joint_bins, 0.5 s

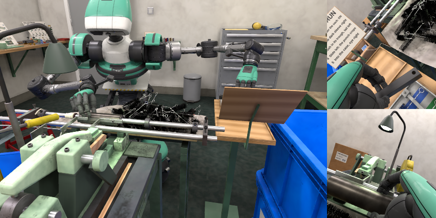R joints 78 32 -70 118 -10 -66 91, 640 36 765, 60 37 -71, 78 -8 62, 42, tips 15 20 124, 24 73 125, 7 79 125, -10 41 61, -21 40 55. L joints 114 110 -81 86 118 -73 -50, 432 611 780, 0 1 -100, -92 40 0, 13, tips 15 -34 123, 23 -62 125, 6 -62 125, -10 -41 57, -21 -40 52. Torso joints 46. Base. Camera 1318 376 1092, -92 -10 -39, -10 99 -1

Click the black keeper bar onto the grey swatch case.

128 128 128 128 128 128 128 71 128 128 128 128 128 128 128 128 128 128 128 128 128 128 128 130 115 136 102 145 75 64 0 129 126 127 128 128 128 128 128 128 128 127 127 128 127 128 128 128 128 128
